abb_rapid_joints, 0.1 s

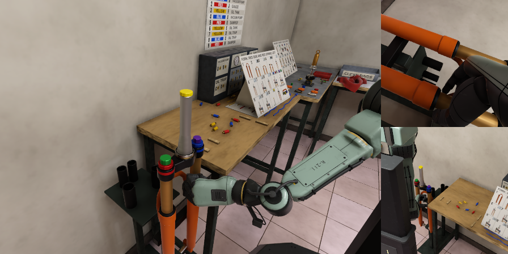R joints -40 -10 63 -106 -45 49, 483 81 141, 67 -66 -34, 70 72 0, 22, tips 19 27 149, 20 85 150, 8 52 89, -14 48 80. Torso joints 785. Base. Camera 300 551 622, 35 -80 -48, -91 -42 3
MoveAbsJ [-39.7,-9.8,62.7,-105.6,-45.1,49.2], vmax, fine, tool0;
g_MoveTo 22.3;
Set_thumb [19.3,27.4,148.6];
Set_index [19.9,85.1,149.8];
Set_middle [8.3,52.4,89.1];
Set_ring [-13.5,48.2,79.7];
Set_torso [784.9];
Set_base [0.0,0.0,0.0];

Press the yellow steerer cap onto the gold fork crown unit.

MoveAbsJ [-39.7,-9.8,62.8,-105.5,-45.1,49.1], vmax, fine, tool0;
g_MoveTo 22.4;
Set_thumb [19.3,28.0,148.6];
Set_index [18.9,85.5,149.7];
Set_middle [8.3,52.3,89.7];
Set_ring [-13.5,48.2,79.9];
